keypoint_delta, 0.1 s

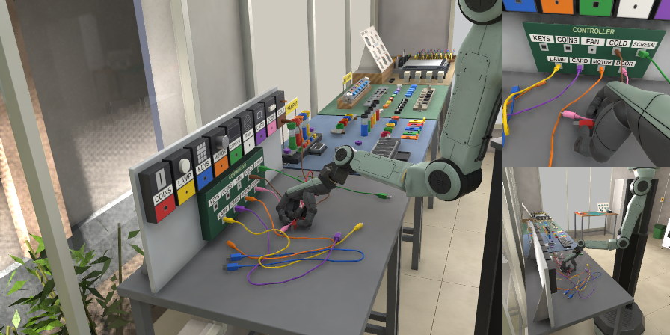R 71 697 1266, -30 86 -42, -77 4 64, 13, tips 24 34 128, 23 80 130, 8 52 89, -14 48 81. Base. Camera 1550, -3 36 93, 100 8 0

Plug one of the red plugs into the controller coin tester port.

R501504499502499497495499503t497498501i500499500m500501500r500500501 B500500500
